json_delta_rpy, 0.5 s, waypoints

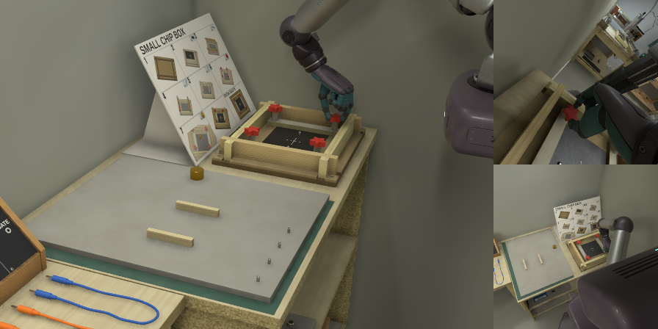R 428 -327 71, 0 -1 -100, -100 -6 0, 9, tips 13 31 124, 17 65 125, 6 45 62, -10 43 56, -22 42 51. Base. Camera 134 1229 630, 29 -87 -41, -94 -34 4

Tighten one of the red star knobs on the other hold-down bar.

{"arm": {"position": {"x": 0.1, "y": 0.8, "z": 0.2}, "rotation": {"roll": 0.1, "pitch": -0.1, "yaw": -0.4}, "grip": 0.23, "thumb": {"thumb_x": 0.5, "thumb_y": -12.1, "thumb_z": 0.1}, "index": {"index_x": -1.6, "index_y": 9.6, "index_z": 0.3}, "middle": {"middle_x": 0.0, "middle_y": -1.0, "middle_z": 5.0}, "ring": {"ring_x": 0.0, "ring_y": -1.0, "ring_z": 2.0}, "little": {"little_x": 0.0, "little_y": 0.0, "little_z": 3.0}}, "base": {"forward": -0.1, "left": 0.0, "turn_left": 0.0}}
